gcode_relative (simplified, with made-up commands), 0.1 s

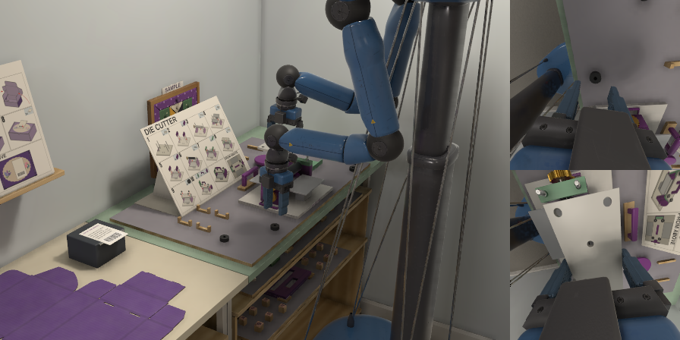R 383 -29 191, 3 0 -100, 100 0 3, 87. L 268 226 88, 0 0 -100, 97 -26 0, 51. Base. Camera -625 1845 1001, 47 -79 -39, -86 -52 1

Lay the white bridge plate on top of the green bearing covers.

T1 G91 G1 X-9.0 Y8.2 Z-7.7 A-0.2 B0.5 C-0.5 S77.7
